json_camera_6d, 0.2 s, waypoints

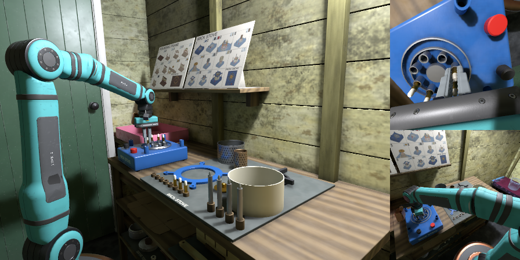R -243 54 1290, 4 98 18, -90 11 -41, 11. Camera 391, -4 -98 -18
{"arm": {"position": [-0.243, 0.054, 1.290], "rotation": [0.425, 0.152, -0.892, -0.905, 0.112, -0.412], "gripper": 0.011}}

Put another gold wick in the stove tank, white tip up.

{"arm": {"position": [-0.243, 0.055, 1.291], "rotation": [0.425, 0.149, -0.893, -0.905, 0.110, -0.412], "gripper": 0.022}}
